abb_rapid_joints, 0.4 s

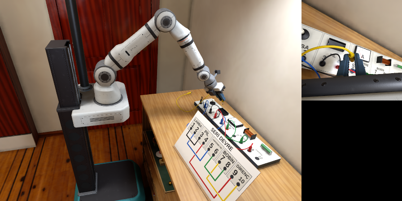R joints 5 44 102 -165 6 126, 743 -64 169, 64 -8 -77, 40 -81 42, 12. Torso joints 574. Base. Camera 86 -1037 817, 18 83 -53, 98 -20 2
MoveAbsJ [4.8,43.8,102.3,-164.6,6.4,125.6], vmax, fine, tool0;
g_MoveTo 12.0;
Set_torso [573.8];
Set_base [0.0,0.0,0.0];

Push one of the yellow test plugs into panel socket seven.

MoveAbsJ [10.5,47.3,99.1,-160.7,14.0,142.4], vmax, fine, tool0;
g_MoveTo 0.4;
Set_base [0.2,0.0,0.0];
